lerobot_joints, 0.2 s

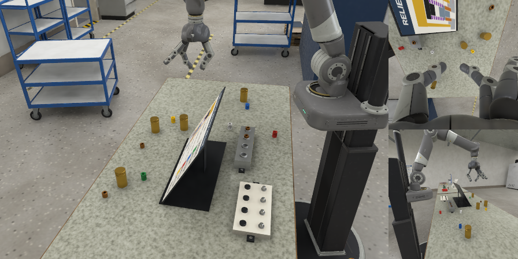R joints -1 17 -18 96 -17 80 -23, 570 -131 333, 0 0 -100, 94 -33 0, 31, tips 0 -28 176, 30 122 159, 0 26 178, -30 122 159. Torso joints 857. Base. Camera 616 1199 854, -2 -84 -54, -100 4 -2
{"j1.pos": -0.6, "j2.pos": 17.1, "j3.pos": -18.3, "j4.pos": 95.9, "j5.pos": -17.1, "j6.pos": 80.1, "j7.pos": -22.5, "grip.pos": 20, "thumb_x.pos": 0.0, "thumb_y.pos": -28.0, "thumb_z.pos": 175.9, "index_x.pos": 30.3, "index_y.pos": 122.1, "index_z.pos": 159.4, "middle_x.pos": 0.0, "middle_y.pos": 25.8, "middle_z.pos": 178.1, "ring_x.pos": -30.3, "ring_y.pos": 122.1, "ring_z.pos": 159.4, "t1.pos": 857.0, "forward.pos": 0.0, "left.pos": 0.0, "turn_left.pos": 0.0}

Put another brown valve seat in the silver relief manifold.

{"j1.pos": -0.9, "j2.pos": 19.3, "j3.pos": -17.9, "j4.pos": 94.0, "j5.pos": -16.4, "j6.pos": 79.9, "j7.pos": -21.7, "grip.pos": 20, "thumb_x.pos": 0.0, "thumb_y.pos": -27.5, "thumb_z.pos": 175.7, "index_x.pos": 30.3, "index_y.pos": 125.4, "index_z.pos": 156.1, "middle_x.pos": 0.0, "middle_y.pos": 25.3, "middle_z.pos": 178.0, "ring_x.pos": -30.3, "ring_y.pos": 125.4, "ring_z.pos": 156.1, "t1.pos": 857.0, "forward.pos": 0.0, "left.pos": 0.0, "turn_left.pos": 0.0}
